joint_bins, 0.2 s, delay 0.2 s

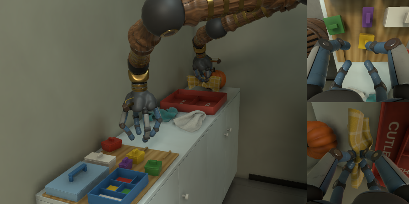R joints -2 68 95 64 95 54 75, 706 -728 883, 0 -42 -91, 70 64 -30, 6, tips 0 -14 178, 13 1 180, -1 12 180, -16 -2 176. L joints 48 84 -117 101 78 -65 -78, 649 257 888, 0 0 -100, 70 71 0, 59, tips 0 39 179, 39 0 179, 0 -39 179, -39 0 179. Torso joints 443. Base. Camera 59 1326 1391, 43 -86 -29, -90 -44 -4

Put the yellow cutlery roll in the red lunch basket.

129 124 127 123 127 124 134 0 128 128 128 128 128 128 128 128 128 128 128 128 128 128 128 128 128 128 128 77 128 128 128 128 128 128 128 128 128 128 128 128 128 128 128 128
